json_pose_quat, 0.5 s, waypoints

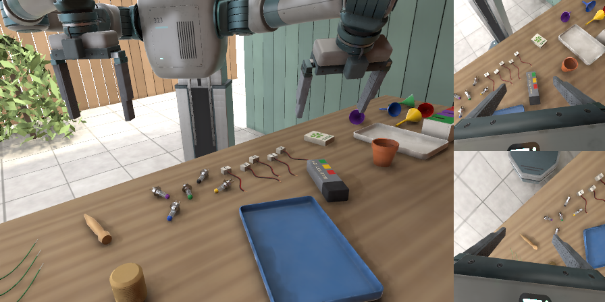R 668 42 222, 0 0 -100, 0 100 0, 128. L 531 524 201, -48 -16 -87, -32 95 0, 128. Camera 1232 487 416, -87 -26 -41, -26 96 -6
{"right": {"position": [0.668, 0.042, 0.222], "rotation": [0.001, -0.001, -1.000, 0.001], "gripper": 0.128}, "left": {"position": [0.531, 0.524, 0.201], "rotation": [0.256, 0.157, -0.953, 0.040], "gripper": 0.128}}

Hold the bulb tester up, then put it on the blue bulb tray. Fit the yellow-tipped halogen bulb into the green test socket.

{"right": {"position": [0.651, 0.091, 0.195], "rotation": [0.041, -0.077, -0.996, -0.016], "gripper": 0.051}, "left": {"position": [0.543, 0.531, 0.171], "rotation": [0.256, 0.154, -0.953, 0.047], "gripper": 0.076}}
